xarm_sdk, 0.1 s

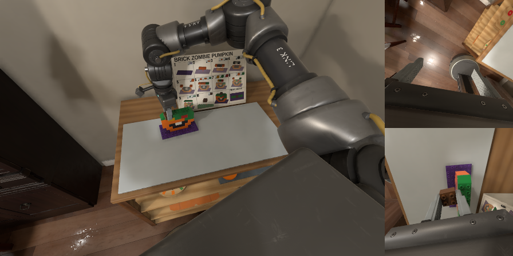R 562 -175 164, 0 0 -100, 100 -5 0, 31. L 495 405 375, 0 0 -100, 0 -100 0, 110. Base. Head -30 50. Camera 117 -38 614, 56 -32 -77, -50 -87 0
right.set_servo_cartesian([562.5, -175.0, 163.9, -179.9, -0.3, 87.0])
right.set_gripper_position(237)
left.set_servo_cartesian([495.0, 405.2, 375.1, 180.0, 0.0, 0.1])
left.set_gripper_position(850)
base.move(0.0, 0.0, 0.0)
head.move(-30.0, 50.0)

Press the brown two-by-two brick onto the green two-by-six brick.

right.set_servo_cartesian([586.3, -218.3, 171.4, -180.1, -0.1, 80.8])
right.set_gripper_position(0)
left.set_servo_cartesian([494.8, 405.0, 375.3, 180.0, 0.0, 0.1])
